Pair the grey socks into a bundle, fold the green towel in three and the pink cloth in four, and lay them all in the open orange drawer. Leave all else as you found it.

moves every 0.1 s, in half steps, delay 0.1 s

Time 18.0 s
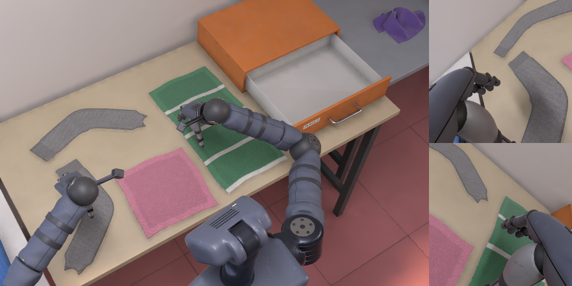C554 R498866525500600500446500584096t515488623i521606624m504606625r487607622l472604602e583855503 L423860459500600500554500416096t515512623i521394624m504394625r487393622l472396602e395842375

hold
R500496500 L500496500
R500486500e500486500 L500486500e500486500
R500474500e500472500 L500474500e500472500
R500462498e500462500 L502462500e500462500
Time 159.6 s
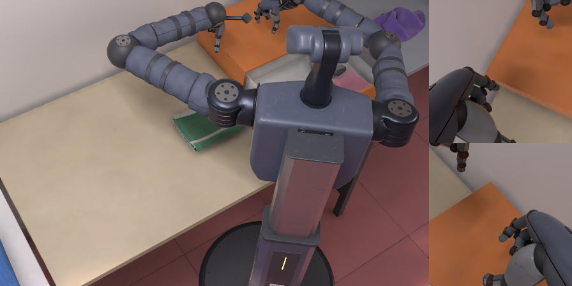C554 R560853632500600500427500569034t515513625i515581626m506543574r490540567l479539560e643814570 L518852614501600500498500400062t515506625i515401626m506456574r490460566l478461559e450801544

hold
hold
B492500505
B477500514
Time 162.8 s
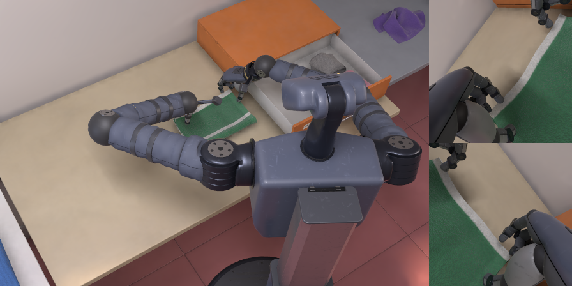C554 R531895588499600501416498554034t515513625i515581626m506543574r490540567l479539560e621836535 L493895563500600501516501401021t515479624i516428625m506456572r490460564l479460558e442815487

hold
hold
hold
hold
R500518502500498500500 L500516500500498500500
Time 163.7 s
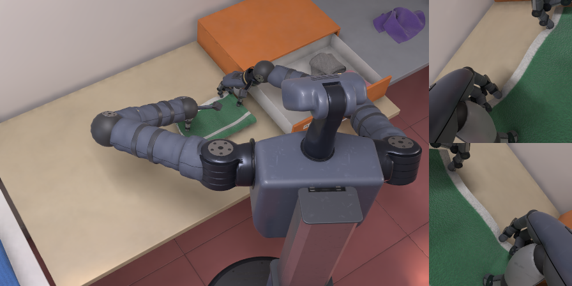C554 R531901588499600501416498554035t515512625i515581626m506543574r490540567l479539560e619839533 L493901563499600502516502401036t515488624i515418625m506456574r490460566l479461559e443818488

Li500501500
hold
hold
R500506500t501504500i500496500 Lt501495500i500504500
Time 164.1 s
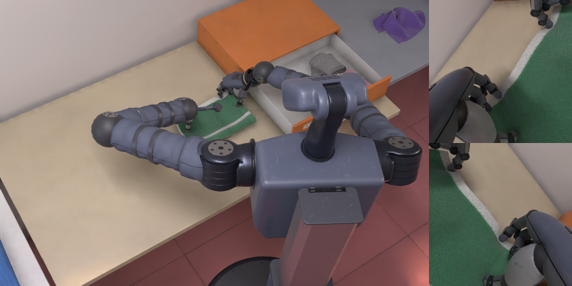C554 R531901588498600501416498554036t514512625i515581626m506543574r490540567l479539560e619839533 L493901563499600502516502401035t515488624i515418625m506456574r490460566l479461559e443818488

Rt501505500i500495500 Lt500495500i500505500
R500508500 L500508500i500505500
R500510500i500495500 Lt500495500i500505500
Ri500495500 L498508500i500505500
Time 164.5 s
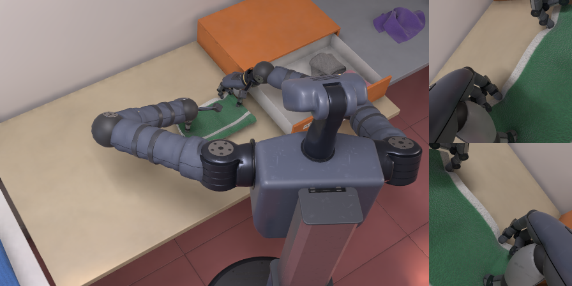C554 R531901588499600501416498554033t514512625i515578626m506543574r490540567l479539560e618839533 L493902562499600502516502401032t514486624i515421625m506456574r490460566l479461559e443819488

R500510502i500494500 Li500505500
Rt501500500i500494500 L496510502t501500500i500505500
Ri500494500 Li500506500
R500512502i500493500 Li500506500
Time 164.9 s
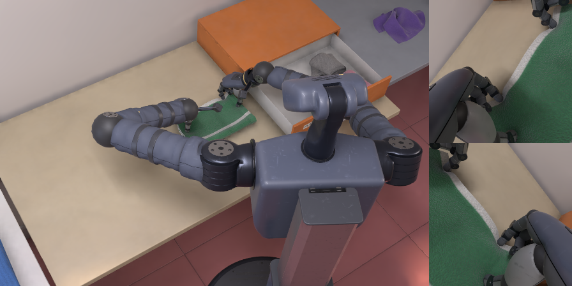C554 R531902588499600501416498554031t514512625i515573626m506543574r490540567l479539560e618839533 L493902563500600502516502401031t514487624i515425626m506456574r490460566l479461559e443819488

Ri500493500 Li500506499
Ri500492499 L498510498i500507499
Ri500492499 Li500506500
Rt501501500i500492499
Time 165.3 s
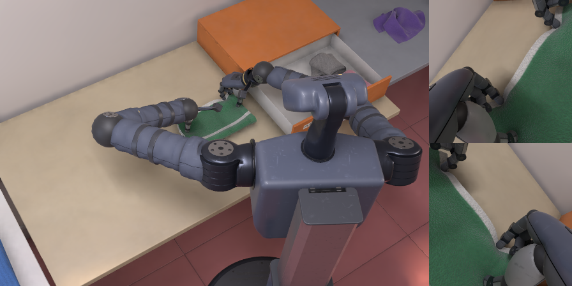C554 R531902588499600501416498554029t514511625i515567626m506543574r490540567l479539560e618839533 L493902563500600502516502401029t514487624i515431625m506456574r490460566l479461559e443819488

Li500505500
Ri501494500 Li501507499
R502512500i501494500 Li501508499
Ri501494500
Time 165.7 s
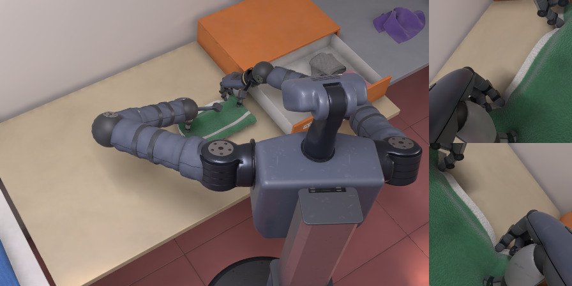C554 R531902588499600501416498554027t514511624i516561626m506543574r490540567l479539560e618839533 L493902563500600502516502401027t514487624i515435626m506456574r490460566l479461559e443819488

Ri500493499 Li500505500
Ri501492499 Li500505500
R504514502 Li500506500
Ri501493499 Li501507499
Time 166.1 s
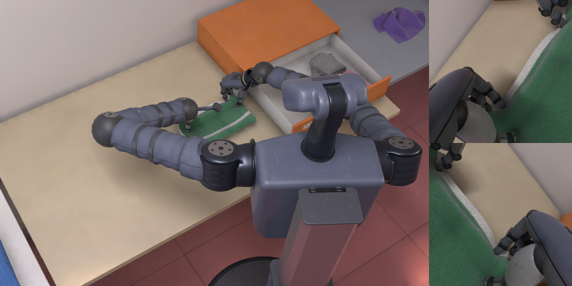C554 R531902588498600501416498553024t513510624i516556626m506543574r490540567l479539560e618839533 L493902563500600502516502401025t514487624i516439626m506456574r490460566l479461559e443819488

Rt502504500i501495499 L498512498i501508499
R504512500t502516499i502487495m500500499r500500498l500500499 Li501508499
Rt503528496i504476489m500500497r500500497l500500497
Rt504537491i506470483l501500497 Lt501491500i501508498
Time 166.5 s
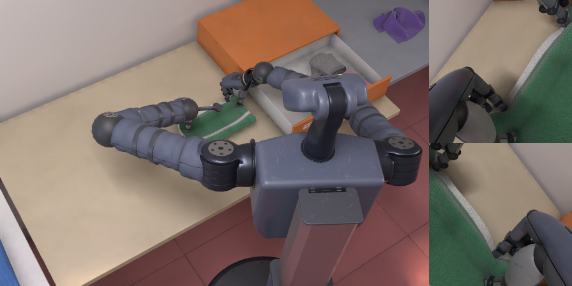C554 R531902588498600501416498554016t514514624i517547624m506543573r490540566l479539559e618839533 L493902563500600502516502401022t514487624i516444626m506456574r490460566l479461559e443819488

Rt503534491i505474484m500500497r500500497 L496510498t502478497i503518492m500500498r500500497l500500498
Rm500500497r500500497l501501497 Lt503467493i505527486m500500497
Rm500500497 L496512500t504467491i506527485m500500497r500500497l501500497
R504514504t503532490m500500497r500500497l500500498 Lt503471492i505524487m500500497r500500497
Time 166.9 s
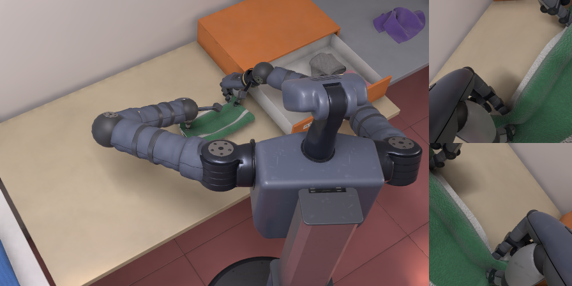C554 R531902587498600501416498554007t515521624i518544623m506543569r490540562l479539555e618839533 L493902562500600502516502401008t515478624i517452623m506456572r490460564l479461558e443819488

Rt503532490m500500497r500500497l500500498 Li505524487m500500497r500500497l501499497
Rt503533490m500500497l500500498 Lt502472492i505525487m500500497r500500497
Rm500500497r500501497l500501498 Lt502470490i505526485m500500497r500500497l500500498
Lt503469490i506527484m500500497r500499497l500500498
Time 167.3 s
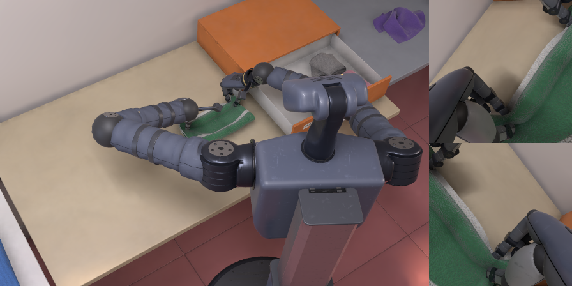C554 R531902587498600501416498554007t514522624i518545624m506544565r490540559l479540553e618839533 L493902563500600502516502401007t515477624i517453624m506456568r490460560l479460554e444819488

R504508504m500501498l500501499 L498508498t503468490i506528484m500500497l500500498
R506486501r499501499l500501499 L499486494498500500500m500500497r500499498l500499498
R510460495500500498500m500501499 L503460490t503467489
R518430484r500502499l500501499 L512432479498500500500t503466489m500499498r499499499l500499499
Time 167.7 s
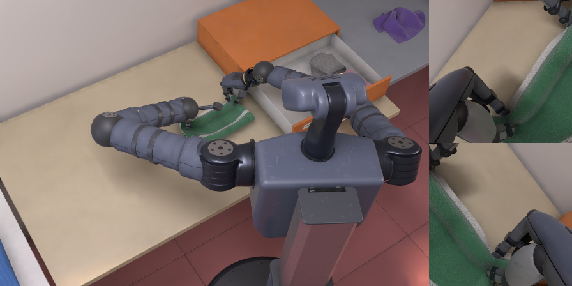C554 R531900587499600500416499554006t514524624i518546624m506544563r490541557l478541551e619839533 L494899562500600501516501401006t516476624i518454624m506456564r490459557l479460552e443818488

R527410471500500498500 L518412466l500499499
R534404458e562460515 L527406455498500500500r500499499
R536406456e562456514 L529408453r500499499
R534408458e553458510 L527408455t503466488r500498499
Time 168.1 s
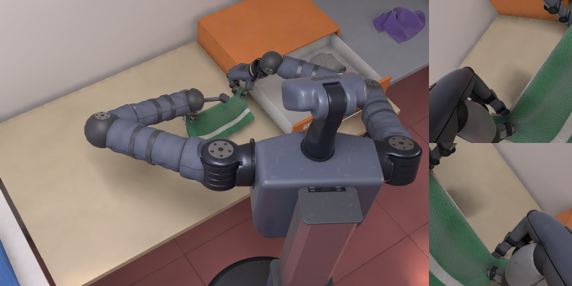C554 R536881580500600501416499554006t514524624i518546624m506545563r490543556l478542551e630832537 L499881554500600501516501401006t516476625i517454624m506455563r490458556l478459551e440813483

R528406463e541454510 L524406461
R522400476 L517400472
R515394488e511472505 L510396483e497462494
R514392497e507444509 L509396493
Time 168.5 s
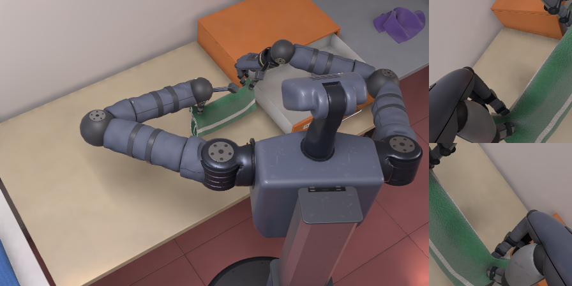C554 R541861573499600501416499554006t514524624i518546624m506545563r490543556l478542551e639823539 L503860548500600501517501401006t516475625i517454624m506455563r490457556l478459551e439807480

R523400504e517432508 L516400502
R552422513e540452500 L547424511
R582454517e561478491 L580454516498500502500
R603478521 L601480519498500504500
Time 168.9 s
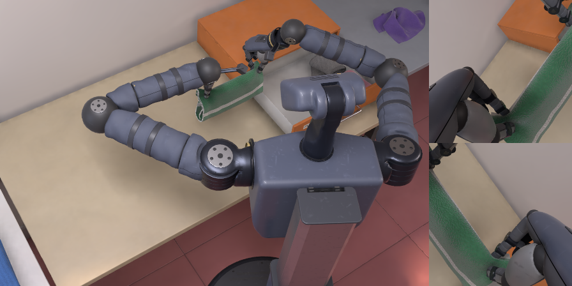C554 R548842574500600500416500554006t514524624i518546624m506545563r490543556l478542551e642813540 L510842548500600500517500401006t516475625i517453624m506455563r490457556l478459551e441799485

R611492522 L607492523
R611498522 L607500521498500502500e585478603
R607498521 L605502519500500502500e588480593
R607498519 L603500519500500504500e596484584
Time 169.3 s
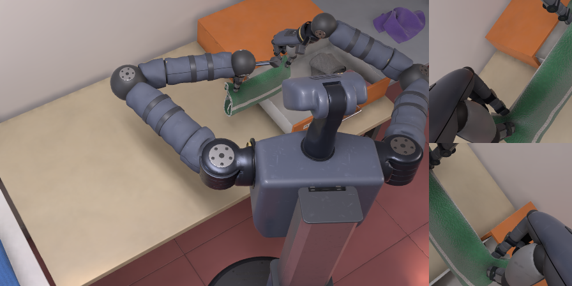C554 R570841578499600500416499554006t514524624i518546624m506545563r490543556l478542551e660813535 L533840553498600499517500401006t516475625i517453624m506455563r490457556l478459551e456794508

R609500521 L605502521e600486574
R609500523 L607502521500502502500
R609500521 L607500521500502502500
R607500521 L607500521500500502500
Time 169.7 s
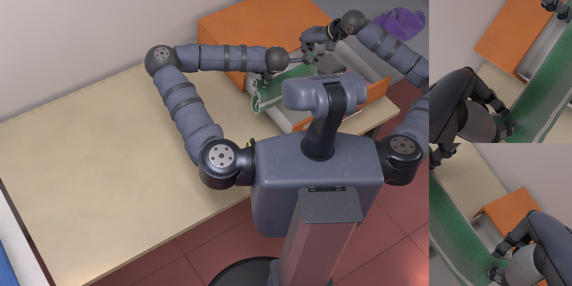C554 R593841583500600500416500554006t514524624i518546624m506545563r490543556l478542551e674814527 L555840557495600499516500401006t516475625i517453624m506455563r490457556l478459551e478791524

R607500521 L605502521500500502500
R605504521 L605506521e603498527
R599516520 L599516522500500502500e601500519
R572546518 L572548518
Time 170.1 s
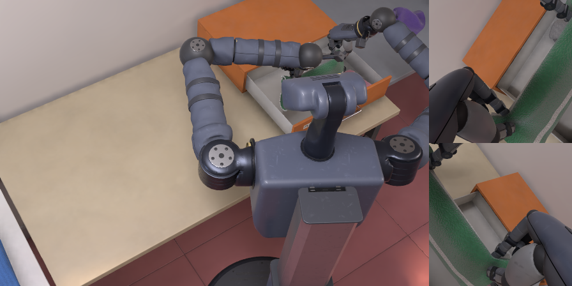C554 R615841587500600500416500554006t514524624i518546624m506545563r490543556l478542551e685815519 L578841562494600499516500401006t516475625i517453624m506455563r490457556l478459551e501790532

R542580516 L542582516
R513598513e503530490 L514602515
R496602515e495534494 L496606515
R482598522e479536510 L482602522
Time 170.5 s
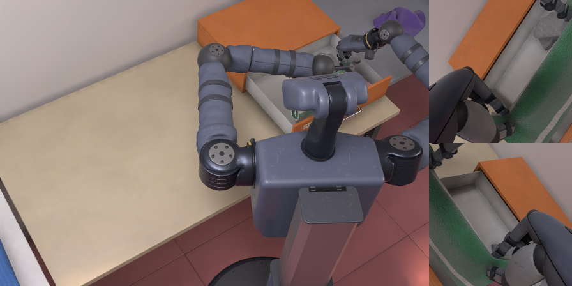C554 R623859590500600500416500554006t514524624i518546624m506545563r490543556l478542551e688820514 L586858565493600498516500401006t516475625i517453624m506455563r490457556l478459551e513798535

R475594533t504532489e464538524 L474596535
R466578554500502500500e446532538 L464582554
R455564569 L453568569
R450554574 L446558576
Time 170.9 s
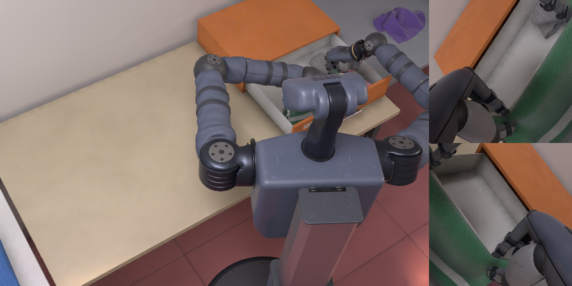C554 R617878599500600499416500555006t514524624i518546624m506545563r490543556l478542551e681828519 L580877574493600498516500401006t516475625i517453624m506455563r490457556l478459551e510809535

R449552572 L448556574e481526496
R458548563 L454552563e490522497
R469546548 L465550550
R486542524502500500500 L483546526
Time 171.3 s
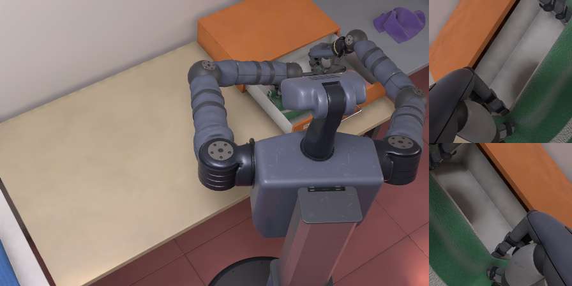C554 R607889614500600499416500554006t514524624i518546624m506545563r490543556l478542551e661832530 L570889589493600498516499401006t516475625i517453624m506455563r490457556l478459551e507814534

R500536502 L498538504
R506522495 L504522496
L502508496
hold
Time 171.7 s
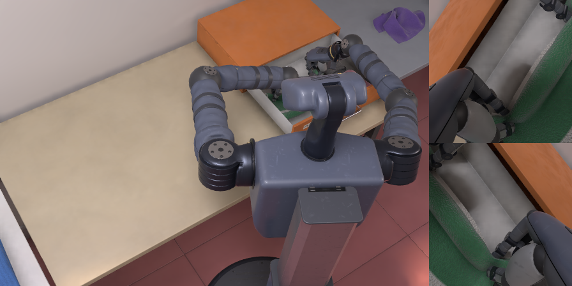C554 R606895615500600500416500554006t514524624i518546624m506545563r490543556l478542551e655835531 L569895591493600499516500401006t516475625i517453624m506455563r490457556l478459551e507819533

hold
hold
hold
R502498500t503531490 L500498500t502467489
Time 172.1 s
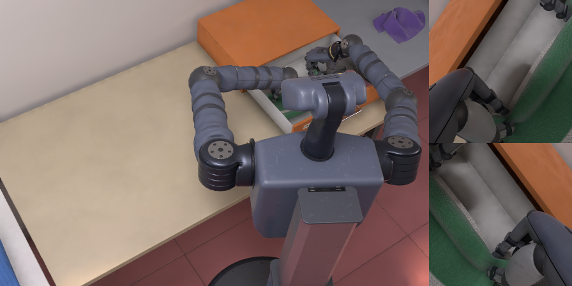C554 R606895615500600500416500555006t514524624i518546624m506545563r490543556l478542551e655835531 L569895590493600499516500401006t516475625i517453624m506455563r490457556l478459551e507819533

Rt503524494i503484491m500500502r499500501l500499501 Lt501476493i503518491m500500502r500501501l500500501
R500496500t502502500i499512502m500499506r500499504l501497503 L498496500t500498499i499489501m500501506r500502505l501502503
R500494500t501484501i497537503m500498508r500498508l501498507 L500494500t500517500i498467502m500503508r500501506l501502505
R500492500t502479500i498539501m500500506r500499505l501499507 L500492500t500521500i498465501m500501508r500502508l501502507
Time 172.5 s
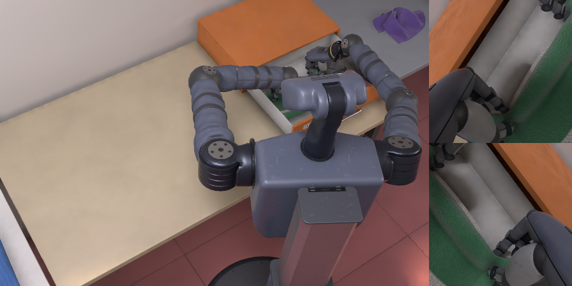C554 R606895615500600500416500555009t514525624i517553625m506544567r490542559l478540553e655835531 L569895591493600499516500401009t515475624i517446626m506456567r490458559l479460553e507819533

Rt501479499i499532498m500500506l500500505 L502494500t500522500i499471499m500501504
R498496500t500491499i500513498r500500502l500500502 L500496500t499509499i499485498m500499504
Rt500498500i500503499l500500501 Lt500502500i500494499m500499502r500500502l500500502
Rr500500502 Li500499500r500500501l500500501
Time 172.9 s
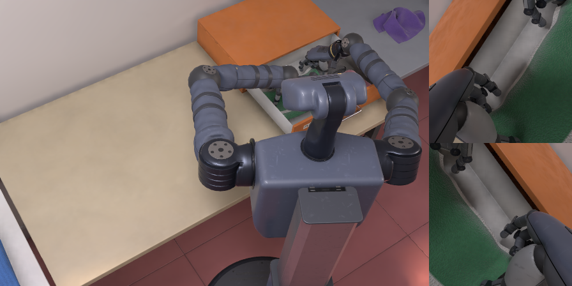C554 R606894615500600500416500554048t515504624i515590625m506543574r490541564l478539559e655835531 L569894590493600499516500401047t515496624i515412625m506457574r490460565l479461559e507818533

Rt500501500r500500502 Lt500499500
hold
Rr500499501
hold
R500490498 L500490500
R500464500 L500464500
R502434500 L500434500e488456503
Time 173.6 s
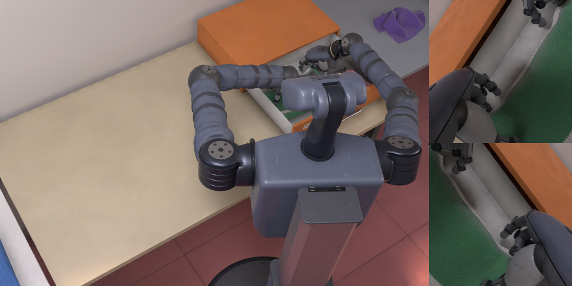C554 R606893615500600500416500554046t515505624i515589625m506543574r490540566l478539559e656834531 L569893591493600499516500401046t515495624i515412625m506456574r490460566l479461560e507818533

R502410498 L500410498
R505398493e528454503 L503398494
R510396485e538450498 L512396485
R523400471 L523400471500500498500
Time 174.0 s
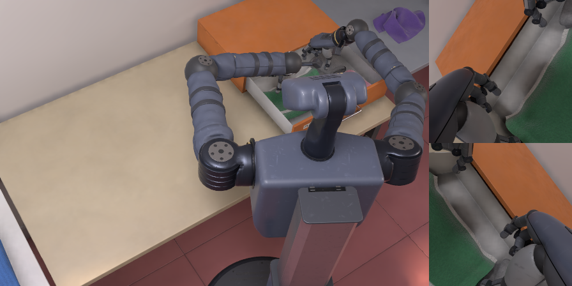C554 R607875615500600500416500554046t515505624i515589625m506543574r490540566l478539559e661827532 L569875590493600499516500401046t515495624i515412625m506456574r490460566l479461560e504808534

R536410458 L536410456501502494500
R543422449 L543422447501500494500e510458499
R543434449 L541436449499500494500e514462499
R536448456 L536448458499500494500
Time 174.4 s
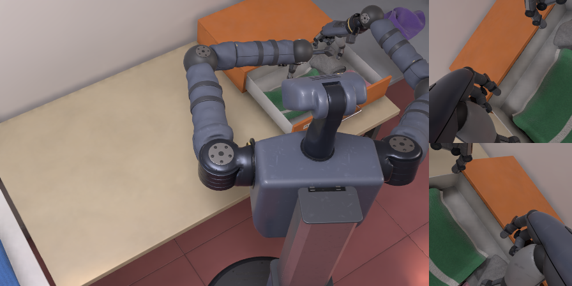C554 R613856607500600500416500555046t515505624i515589625m506543574r490540566l478539559e673819527 L576856582497600500516501401046t515495624i515412625m506456574r490460566l479461560e504798534

R527462467 L525462467
R516474478 L516474478500500498500
R507488491 L507488491
R502496498 L504496498
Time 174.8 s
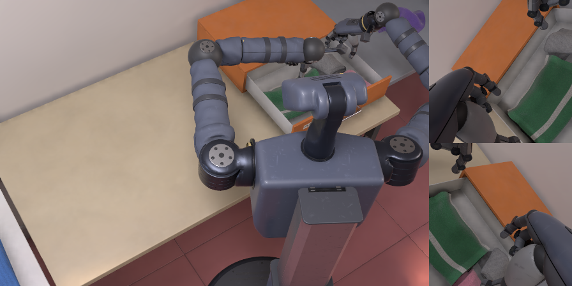C554 R620847599500600500416500555046t515505624i515589625m506543574r490540566l478539559e681816522 L582847574500600500516500401046t515495624i515412625m506456574r490460566l479461560e507793533

L500500500
hold
hold
hold
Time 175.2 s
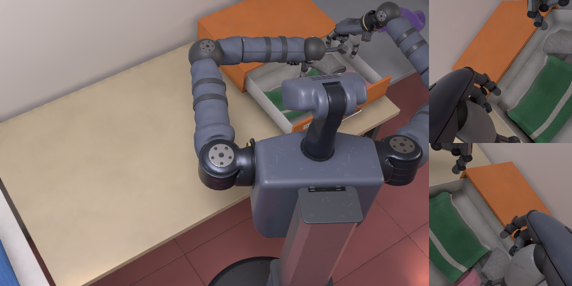C554 R620846599500600500416500554046t515505624i515589625m506543574r490540566l478539559e681816522 L582846574500600500516500401046t515495624i515412625m506456574r490460566l479461560e507793533

hold
hold
hold
hold
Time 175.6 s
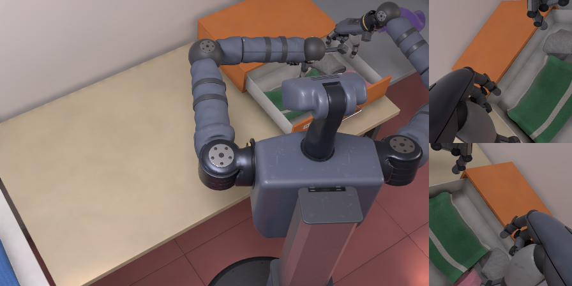C554 R620846599500600500416500554046t515505624i515589625m506543574r490540566l478539559e681816522 L582846574500600500516500401046t515495624i515412625m506456574r490460566l479461560e507793533

hold
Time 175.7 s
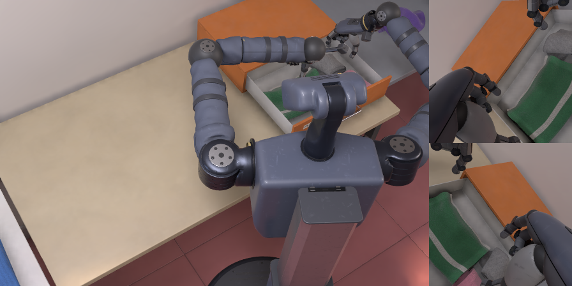C554 R620846599500600500416500554046t515505624i515589625m506543574r490540566l478539559e681816522 L582846574500600500516500401046t515495624i515412625m506456574r490460566l479461560e507793533

hold
hold
hold
hold
hold
hold
hold
hold
R500500500
done
